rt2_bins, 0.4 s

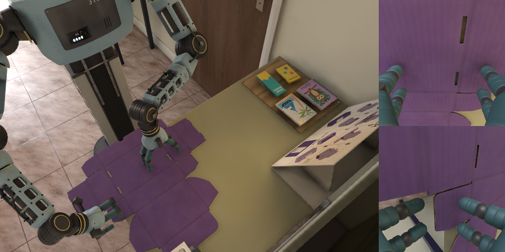R 506 -237 -14, -1 62 -79, -1 79 62, 38, tips 19 -27 112, 19 27 112, -19 27 112, -19 -27 112. L 425 -1 19, 23 0 -97, 0 100 0, 106, tips 19 61 131, 19 -61 131, -19 -61 131, -19 61 131. Base. Camera 901 -170 938, -47 29 -83, 59 81 -5

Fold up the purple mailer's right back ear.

0 128 137 128 128 128 128 167 128 128 128 128 128 128 128 128 128 128 128 128 118 128 123 128 128 128 13 128 128 128 128 128 128 128 128 128 128 128 128 128 128 128
